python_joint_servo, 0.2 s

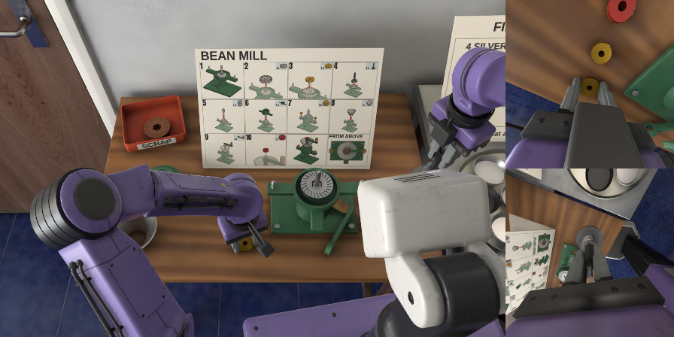R joints 139 64 72 120 -14 -128 -9, 382 -242 268, 0 0 -100, -94 -34 0, 18. L joints 134 26 34 126 -54 -52 97, 387 138 14, 0 0 -100, 23 -97 0, 36. Torso joints 627. Base. Camera -34 160 979, 54 -6 -84, -16 -99 -3
right.servo_j([2.420, 1.116, 1.249, 2.089, -0.236, -2.236, -0.152])
right.gripper.move(0.018)
left.servo_j([2.344, 0.453, 0.591, 2.193, -0.948, -0.906, 1.695])
left.gripper.move(0.036)
torso.move(0.627)
base.move(0.000, 0.000, 0.000)

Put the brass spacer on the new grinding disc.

right.servo_j([2.425, 1.114, 1.250, 2.087, -0.228, -2.241, -0.149])
right.gripper.move(0.000)
left.servo_j([2.346, 0.452, 0.590, 2.197, -0.951, -0.903, 1.697])
left.gripper.move(0.026)
